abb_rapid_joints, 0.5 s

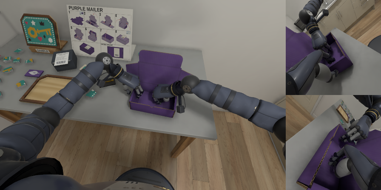R joints 61 29 -84 92 73 -45 -30, 509 0 16, 17 -1 -98, 7 100 0, 0, tips 12 40 121, 23 43 122, 6 51 125, -10 42 60, -21 40 54. L joints 35 31 -34 88 82 -83 -63, 505 136 46, 0 -9 -100, 5 99 -9, 17, tips 16 -35 123, 24 -67 126, 7 -67 126, -10 -43 57, -21 -41 52. Torso joints 700. Base. Camera 119 14 602, 58 11 -81, 19 -98 0
T_ROB_R: MoveAbsJ [60.7,29.3,-83.8,92.3,72.9,-45.2,-30.1], vmax, fine, tool0;
T_ROB_R: g_MoveTo 0.0;
T_ROB_R: Set_thumb [11.7,40.0,120.5];
T_ROB_R: Set_index [23.3,43.0,122.1];
T_ROB_R: Set_middle [6.2,51.0,124.7];
T_ROB_R: Set_ring [-10.2,41.6,60.2];
T_ROB_R: Set_little [-21.3,40.3,54.3];
T_ROB_L: MoveAbsJ [35.5,31.5,-33.8,87.8,81.7,-83.3,-62.9], vmax, fine, tool0;
T_ROB_L: g_MoveTo 17.5;
T_ROB_L: Set_thumb [15.8,-34.9,122.9];
T_ROB_L: Set_index [24.2,-67.4,125.9];
T_ROB_L: Set_middle [6.9,-67.3,125.6];
T_ROB_L: Set_ring [-9.7,-42.7,57.1];
T_ROB_L: Set_little [-21.3,-41.3,51.9];
Set_torso [700.3];
Set_base [0.0,0.0,0.0];

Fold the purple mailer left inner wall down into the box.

T_ROB_R: MoveAbsJ [60.1,28.9,-84.2,90.9,73.2,-44.9,-31.2], vmax, fine, tool0;
T_ROB_R: Set_thumb [13.2,40.6,120.5];
T_ROB_R: Set_index [27.3,52.1,126.1];
T_ROB_R: Set_middle [6.1,50.1,124.2];
T_ROB_R: Set_ring [-10.3,41.5,60.3];
T_ROB_R: Set_little [-20.9,40.3,54.4];
T_ROB_L: MoveAbsJ [36.8,31.1,-37.7,86.7,78.1,-82.3,-61.6], vmax, fine, tool0;
T_ROB_L: g_MoveTo 12.6;
T_ROB_L: Set_thumb [16.3,-40.0,121.5];
T_ROB_L: Set_index [22.9,-60.2,123.9];
T_ROB_L: Set_middle [5.8,-62.0,123.7];
T_ROB_L: Set_ring [-9.7,-40.4,65.2];
T_ROB_L: Set_little [-21.4,-39.3,58.6];
Set_torso [699.3];
